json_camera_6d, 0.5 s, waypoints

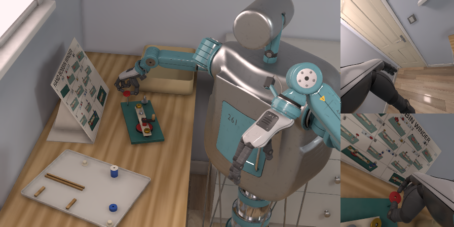R -186 -85 2101, -5 83 55, -92 -25 30, 17, tips 17 25 107, 17 68 108, 6 45 63. L 182 116 1082, -5 83 55, 76 -33 56, 96, tips 15 12 123, 21 -106 124, 4 -106 125. Base. Camera 1188, 5 -83 -55
{"right": {"position": [-0.186, -0.085, 2.101], "rotation": [-0.390, 0.491, -0.779, -0.919, -0.254, 0.300], "gripper": 0.017, "thumb": [0.017, 0.025, 0.107], "index": [0.017, 0.068, 0.108], "middle": [0.006, 0.045, 0.063]}, "left": {"position": [0.182, 0.116, 1.082], "rotation": [-0.647, -0.447, 0.618, 0.761, -0.327, 0.560], "gripper": 0.096, "thumb": [0.015, 0.012, 0.123], "index": [0.021, -0.106, 0.124], "middle": [0.004, -0.106, 0.125]}, "base": [0.000, 0.000, 0.000]}

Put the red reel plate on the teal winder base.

{"right": {"position": [-0.182, -0.094, 2.139], "rotation": [-0.395, 0.495, -0.774, -0.917, -0.260, 0.301], "gripper": 0.002, "thumb": [0.017, 0.027, 0.105], "index": [0.017, 0.064, 0.106], "middle": [0.006, 0.045, 0.063]}, "left": {"position": [0.182, 0.116, 1.082], "rotation": [-0.648, -0.446, 0.618, 0.760, -0.329, 0.560], "gripper": 0.096, "thumb": [0.015, 0.012, 0.123], "index": [0.021, -0.106, 0.124], "middle": [0.004, -0.106, 0.125]}, "base": [0.000, 0.000, 0.000]}
